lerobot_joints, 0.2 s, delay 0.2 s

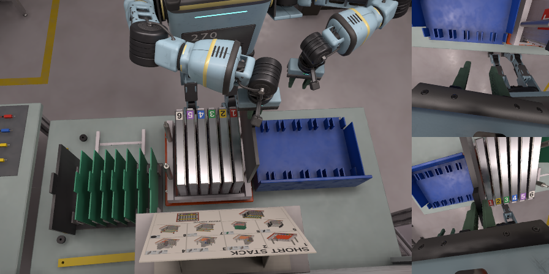R joints 130 1 -103 70 123 -90 71, 451 38 1232, 0 0 -100, -10 -99 0, 10. L joints 129 62 -112 136 103 -84 55, 301 252 1100, 0 0 -100, -27 -96 0, 39. Torso joints 513. Base. Camera 845 -177 2119, -36 7 -93, 16 99 1
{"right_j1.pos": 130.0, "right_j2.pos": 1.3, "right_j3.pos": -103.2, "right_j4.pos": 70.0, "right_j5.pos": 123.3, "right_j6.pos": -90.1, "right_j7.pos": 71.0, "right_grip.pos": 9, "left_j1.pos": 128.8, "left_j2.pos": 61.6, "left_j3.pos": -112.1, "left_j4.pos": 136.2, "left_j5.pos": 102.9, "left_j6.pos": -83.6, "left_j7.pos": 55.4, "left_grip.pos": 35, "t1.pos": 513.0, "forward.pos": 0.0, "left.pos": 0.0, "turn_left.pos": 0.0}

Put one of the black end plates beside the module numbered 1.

{"right_j1.pos": 125.4, "right_j2.pos": 2.3, "right_j3.pos": -106.9, "right_j4.pos": 76.6, "right_j5.pos": 119.7, "right_j6.pos": -82.6, "right_j7.pos": 74.2, "right_grip.pos": 0, "left_j1.pos": 129.0, "left_j2.pos": 61.7, "left_j3.pos": -112.0, "left_j4.pos": 136.5, "left_j5.pos": 102.9, "left_j6.pos": -83.7, "left_j7.pos": 55.6, "left_grip.pos": 35, "t1.pos": 512.4, "forward.pos": 0.0, "left.pos": 0.2, "turn_left.pos": 0.0}
